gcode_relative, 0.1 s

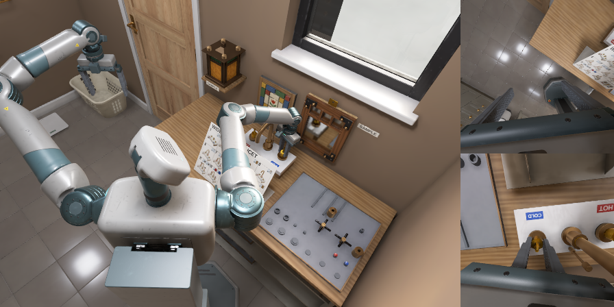R 634 -479 114, 0 0 -100, 83 56 0, 31. L 606 323 514, 0 0 -100, 0 -100 0, 128. Base. Camera -328 -185 1279, 63 -1 -78, 2 -100 2

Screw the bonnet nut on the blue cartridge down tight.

T1 G91 G1 X0.0 Y0.0 Z0.0 A0.0 B0.0 C-12.0 S0.0
